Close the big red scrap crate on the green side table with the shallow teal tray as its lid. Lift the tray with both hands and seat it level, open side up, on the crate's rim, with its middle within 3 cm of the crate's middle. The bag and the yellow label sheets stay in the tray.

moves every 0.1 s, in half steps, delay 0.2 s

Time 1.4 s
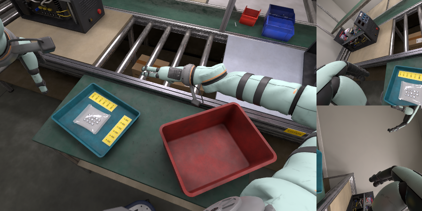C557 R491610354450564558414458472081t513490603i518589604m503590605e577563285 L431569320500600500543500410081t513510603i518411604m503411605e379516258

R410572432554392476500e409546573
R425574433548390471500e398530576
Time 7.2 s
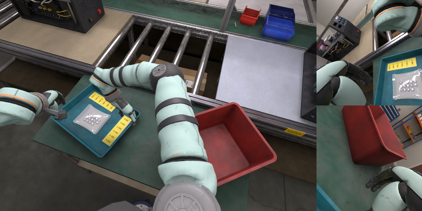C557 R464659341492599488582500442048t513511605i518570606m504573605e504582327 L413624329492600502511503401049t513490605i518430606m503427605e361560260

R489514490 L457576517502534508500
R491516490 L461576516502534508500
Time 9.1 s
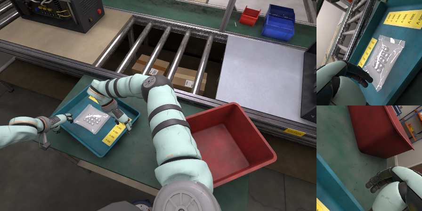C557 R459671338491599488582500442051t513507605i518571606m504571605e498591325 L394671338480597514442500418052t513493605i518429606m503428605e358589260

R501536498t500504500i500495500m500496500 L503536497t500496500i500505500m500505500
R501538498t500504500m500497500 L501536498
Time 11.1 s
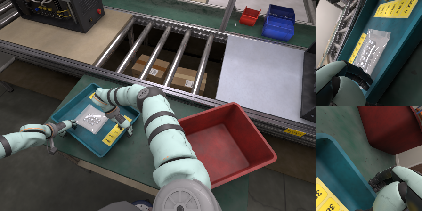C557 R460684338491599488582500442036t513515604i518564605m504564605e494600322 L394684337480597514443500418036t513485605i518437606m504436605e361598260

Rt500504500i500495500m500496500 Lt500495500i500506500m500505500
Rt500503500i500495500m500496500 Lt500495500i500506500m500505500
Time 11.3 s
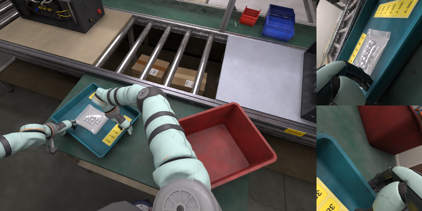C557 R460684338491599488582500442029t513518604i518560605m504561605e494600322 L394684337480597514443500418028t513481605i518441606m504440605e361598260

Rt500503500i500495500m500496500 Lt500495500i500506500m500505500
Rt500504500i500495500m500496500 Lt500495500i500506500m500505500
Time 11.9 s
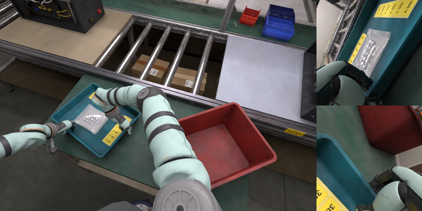C557 R460684338491599488582500442016t513524604i518551605m504553605e494600322 L394684337480597514443500418009t513472605i518452606m504449605e361598260

Rt500504500i500494500m500496500 Lt500494500i500502499m500505500
Rt500504500i500494500m500495500 Lt500495500m500505500
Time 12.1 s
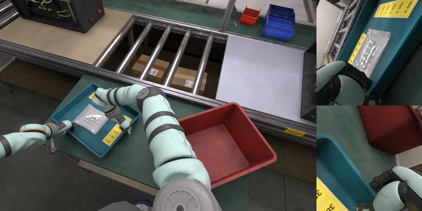C557 R460684338491599488582500442010t513527604i518547606m504550605e494600322 L394684338480597514443500418003t513468605i518454606m504453605e361598260

Rt499504500i500499499m500495500 Lt501490496i499510496m500502498
Rt499504500m500495500 Lt502478490i498518493m500506496
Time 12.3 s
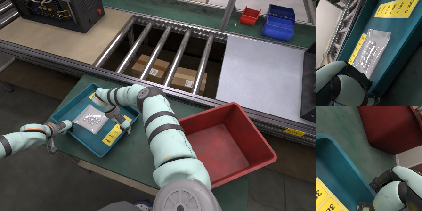C557 R460684338491599488582500442006t513529604i518546606m504549605e494600322 L394684338480597514443500418000t513467605i518454606m504454606e361598260

Rt500504500i500500499m500497500 Lt504469482i497525488m501510494
Rt500505500m500501500 Lt504469481i497525487m501510494
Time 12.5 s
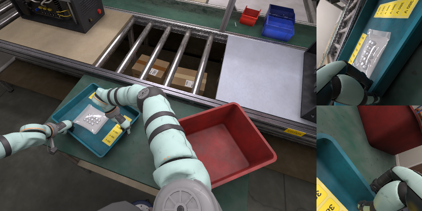C557 R460684338491599488582500442002t513531604i518545606m504546605e494600322 L394684337480597514443500418000t513466605i518455606m503455605e361598260

Rt500503499i500498499m500498499 Lt504468482m500510495
R502496499500498500500t502515494i499489496m500493497 L504498491500498500500
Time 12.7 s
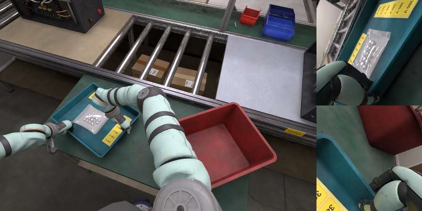C557 R460684338491599488582500442001t513532605i518546605m504546606e494600322 L394684338480597514443500418000t513465605i518456606m504456605e361598260

R507496504500492500500t503525487i498482491m500488494 L510498483498492501500
R513496511500484500500t504529483i498479489m501487493 L516498473498486501500i497525487
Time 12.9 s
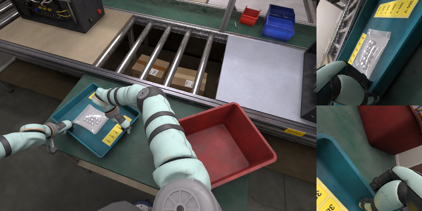C557 R460684338491599487582500443000t513534604i518545605m503546606e494600322 L395684337480597514443500418000t513466605i518456606m502456605e361599259

R519496518500476500500 L524498465500478500500
R521496524502470499500t505529483m504487493 L530498457500470500500
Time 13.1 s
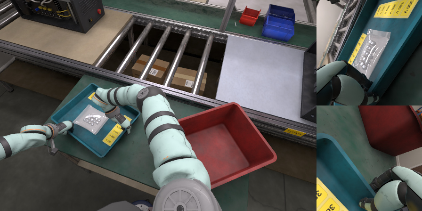C557 R461684339492599487584500446000t512535604i518544605m502545606e494600323 L396684336479597513446500416000t513466605i518456606m501456604e359601257

R520496528502466499500i498480489 L537498453500466500500
R519496532502464499500 L542498454501464502500
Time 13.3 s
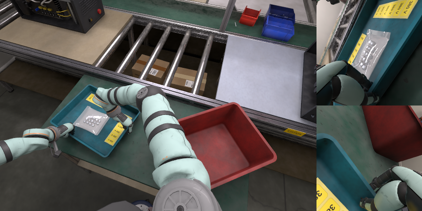C557 R463684341493599486589500455000t512535604i518544605m501545605e493599323 L398684332478597511454500411000t513466605i518457606m501457604e358605254

R515496535500464500500 L544498455501462502500
R513496536500464500500 L547498457500462500500e527536501
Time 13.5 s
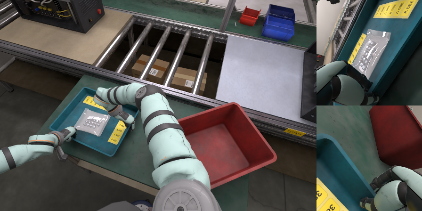C557 R465684345495599486595500468000t512535604i518544605m501544605e492598323 L402684326477597508467500406000t513466605i518457606m501457604e358610253

R509496535502464499500 L550498460500464500500
R505496534502464499500 L550498462501464502500
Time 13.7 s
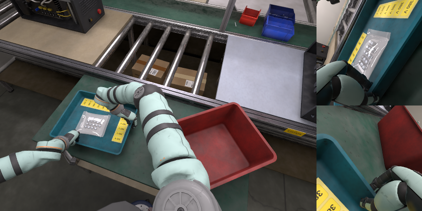C557 R467684349497599485598500482000t512535604i517544605m501544605e491597322 L407684322476597505481500402000t513466605i518457606m501457604e361614252

R500496533500464500500 L551498464500464500500
R496496532500464500500 L550498469500464500500
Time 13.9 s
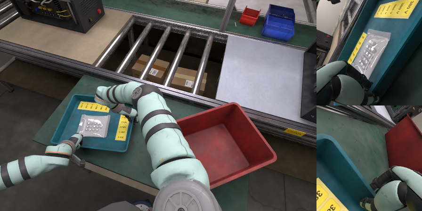C557 R468684354500599485600500499000t512535604i517544605m501544605e490597322 L414684317476597501499500400000t513466605i518457606m501457604e365619252

R495496528502466501500 L547498473498466501500
R493496522502472501500t505529483m504486492 L540498479499472502500e551528507
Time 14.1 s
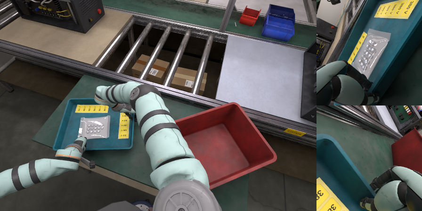C557 R467684357502599484600500510000t512535604i517544605m501544605e488597322 L418684314476597498509501400000t513466605i518457606m501457604e370624252

R494496516500480500500 L531498484499480502500e539518506
R495496512500486500500 L520498489500486500500
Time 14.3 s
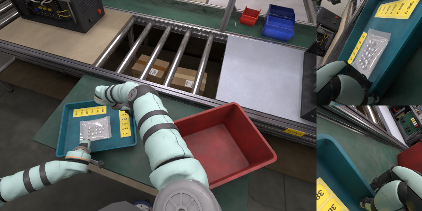C557 R466684361503599485597500524000t512534604i517544605m501544605e488597322 L424684311476597494524500403000t513466605i518457606m501457604e376627253

L509498494
Lt504467481
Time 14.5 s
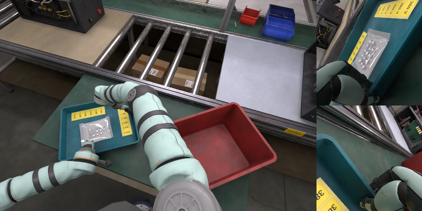C557 R466684362504599485596500529000t512534604i517543605m502544605e487597321 L426684310476597493528500404000t513466605i518457606m501457604e379629253

hold
hold
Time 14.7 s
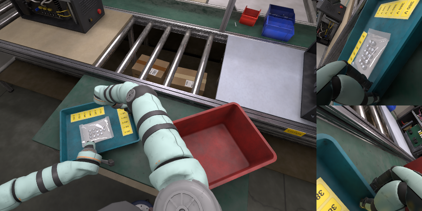C557 R466684363505599485595500531000t512534604i517543605m502544605e487597321 L427684310477597493530501405000t513466605i518457606m501457604e380629253

Lt502479490i498515493m502506497
Lt500496499i500503499m500501500
Lt500501500i500499500m500499500
Lt500501500i499499500m499499500
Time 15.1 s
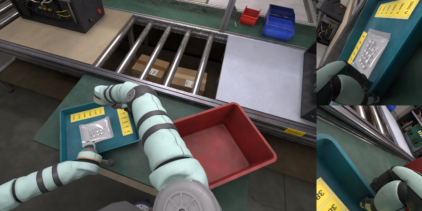C557 R466684363505599486595500531000t512534604i517543605m502544605e487597321 L426684310477597493530501405000t513467605i519456606m502456605e380629253

Lt500502499i499499500m500498499
Lt500502500i499498500m500498500
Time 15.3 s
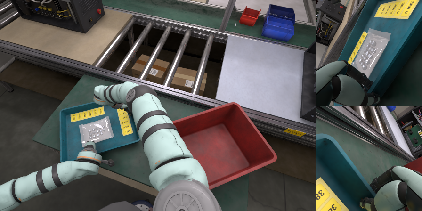C557 R466684363504599486595500531000t512534604i517543605m502544605e487597321 L427684310477597493530501405001t513468605i518454606m501455605e380629253

Lt500507499i500491499m499492499
Lt500511500i500485498m501488500
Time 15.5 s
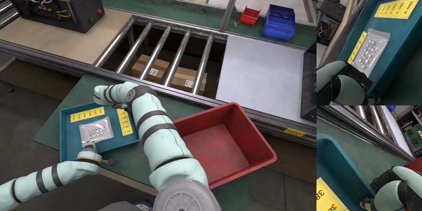C557 R466684363504599486595500531000t512534604i517543605m502544605e487597321 L427684310477597493530500405003t513469605i518453606m501454605e380629253

Lt500515500i500483499m500484501
Lt500514500i500486500m501485501
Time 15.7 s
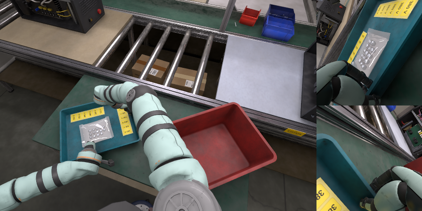C557 R466684363504599486595500530000t512534604i517543605m502544605e487597321 L426684310477597493530500405014t513474604i518447605m501448604e380629253

Lm502491500
Li500497500m502496500
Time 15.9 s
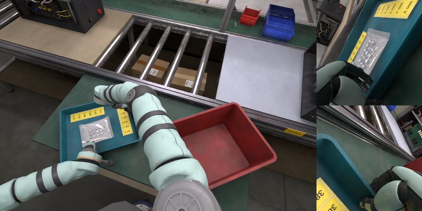C557 R466684363504599486595500530000t512534604i517543605m502544605e487597321 L426684310477597493530500405034t513483605i518436605m501438605e380629253

hold
hold
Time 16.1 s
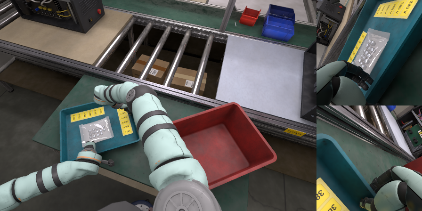C557 R466684363504599486595500530000t512534604i517543605m502544605e487597321 L426684310477597493530500405041t513487604i518433605m503434605e380629253

L502492499
L506478500
L508462500
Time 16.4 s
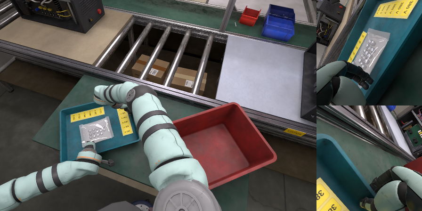C557 R466684363504599486595500530000t512534604i517543605m502544605e487597321 L426684310477597493530500405042t513488604i518433605m503433605e380629253

L507448502500502500500
L500444506502508499500
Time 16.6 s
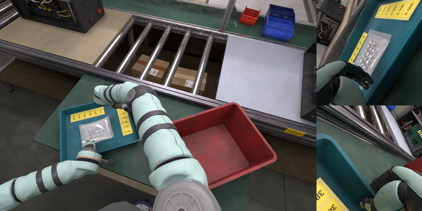C557 R466684363504599486595500530000t512534604i517543605m502544605e487597321 L427681310477597493530500405042t513488604i518433605m503433605e380629254

L478454510503522497500e454462506
L459466511505532497500e429452498
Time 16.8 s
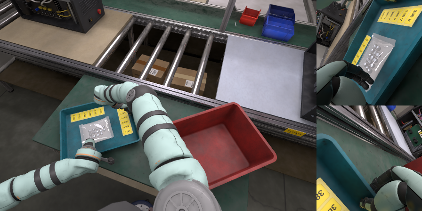C557 R466684363504599486595500530000t512534604i517543605m502544605e487597321 L428675311477597494528500404042t513488604i518433605m503433605e379627254

L454474512507534496500
L454480512507534494500
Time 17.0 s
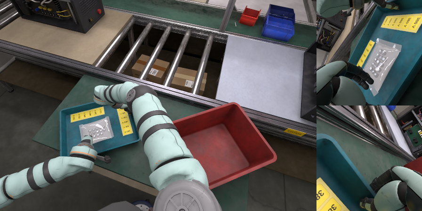C557 R466684363504599486595500530000t512534604i517543605m502544605e487597321 L424670313478597499515502401042t513488604i518433605m503433605e371622254

L455484510505536495500
L459486509505536497500
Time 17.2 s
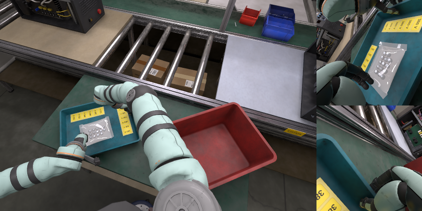C557 R466684363504599486595500530000t512534604i517543605m502544605e487597321 L420669314479598503505504400042t513488604i518433605m503433605e363618252

L461488510507534494500
L461490508507534494500
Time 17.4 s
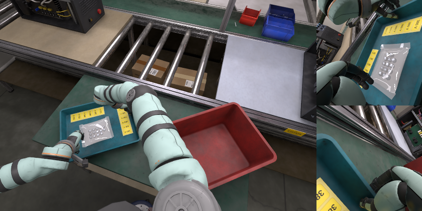C557 R466684363504599486595500530000t512534604i517543605m502544605e487597321 L415667316481598508491506401042t513488604i518433605m503433605e357614249

L463492508507536494500
L465494507507536494500e465460478
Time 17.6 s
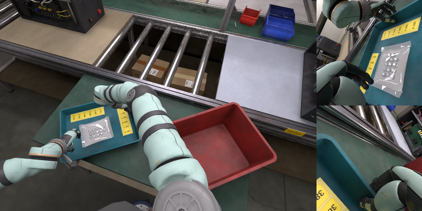C557 R466684363504599486595500530000t512534604i517543605m502544605e487597321 L411666317485598512479509403042t513488604i518433605m503433605e351610245

L467496507507534494500
L469498506505534495500
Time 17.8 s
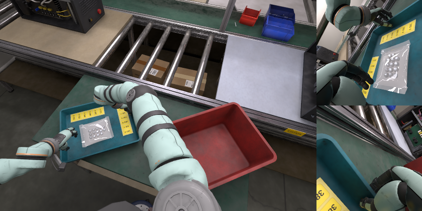C557 R466684363504599486595500530000t512534604i517543605m502544605e487597321 L406666318489598518462513408042t513488604i518433605m503433605e347606243

L470498506505536495500
L472500505507536494500
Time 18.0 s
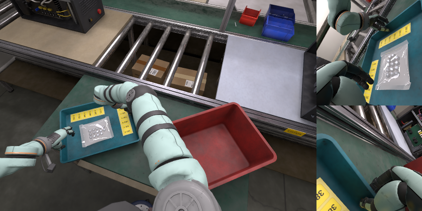C557 R466684363504599486595500530000t512534604i517543605m502544605e487597321 L403666319493598520453515413042t513488604i518433605m503433605e344601241

L477502506507536494500
L481502505505534495500
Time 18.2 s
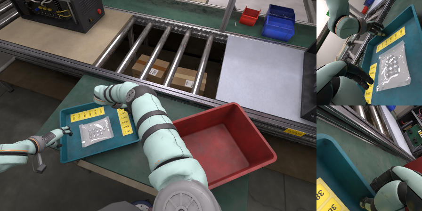C557 R466684363504599486595500530000t512534604i517543605m502544605e487597321 L400666320498597523442518421042t513488604i518433605m503433605e343596241

L479502506507534494500
L477502506507534496500
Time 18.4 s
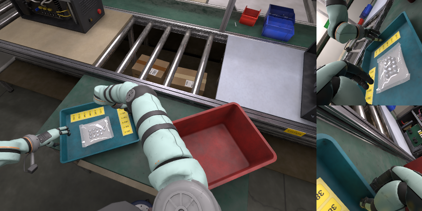C557 R466684363504599486595500530000t512534604i517543605m502544605e487597321 L398667321503597526432521430042t513488604i518433605m503433605e344587245

L479502506505534497500
L484506502505534495500
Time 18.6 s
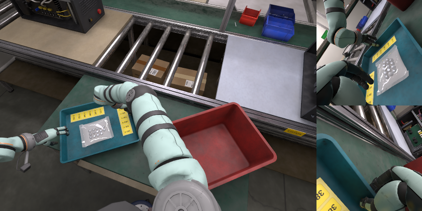C557 R466684363504599486595500530000t512534604i517543605m502544605e487597321 L395667322508595529424525440042t513488604i518433605m503433605e350578253

L487508499505534495500e525518525
L491508498503530497500e514530515
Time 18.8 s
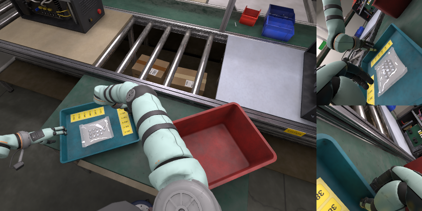C557 R466684363504599486595500530000t512534604i517543605m502544605e487597321 L393668323514595529417527451042t513488604i518433605m503433605e354576257

L493508498503524497500e508534508
L496506499503520497500e507534504
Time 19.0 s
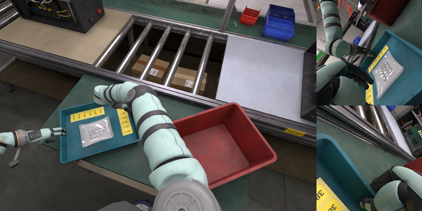C557 R466684363504599486595500530000t512534604i517543605m502544605e487597321 L392669323519594529412529463042t513488604i518433605m503433605e355579258

L498504499504516499500
L498502499502510499500
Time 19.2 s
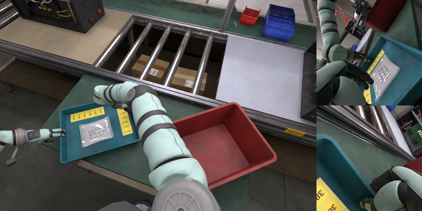C557 R466684363504599486595500530000t512534604i517543605m502544605e487597321 L391670323523593528409531471042t513488604i518433605m503433605e356582258

hold
L501498498
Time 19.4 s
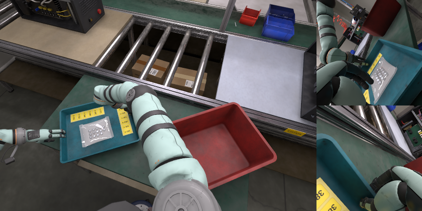C557 R466684363504599486595500530000t512534604i517543605m502544605e487597321 L391671323525593528408531477042t513488604i518433605m503433605e357584259

Rt504529484m502485491
hold
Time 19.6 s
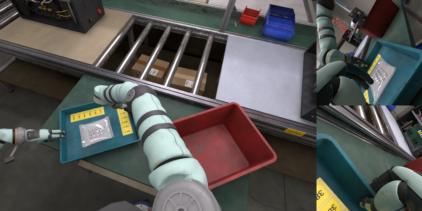C557 R466684363504599486595500530000t512534604i517543605m502544605e487597321 L391671323525593528408531477042t513488604i518433605m503433605e357584259

hold
Rm501487492
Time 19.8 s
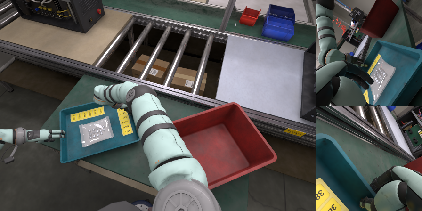C557 R466684363504599486595500530000t512534604i517543605m504544605e487597321 L391671323525593528408531477042t513488604i518433605m503433605e357584259

R502496499 L502498499
R504496499
Rm502486491
